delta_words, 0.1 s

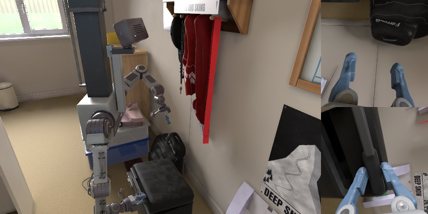R -110 981 829, 79 21 57, 19 -98 10, 21. L 46 738 1310, 33 94 5, -14 0 99, 60. Base. Camera 1349, 0 43 90, 100 1 0

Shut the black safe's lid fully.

R left 4 down 21 away 3 tipright 2 close 21 L right 2 away 2 tipaway 0 B500500500
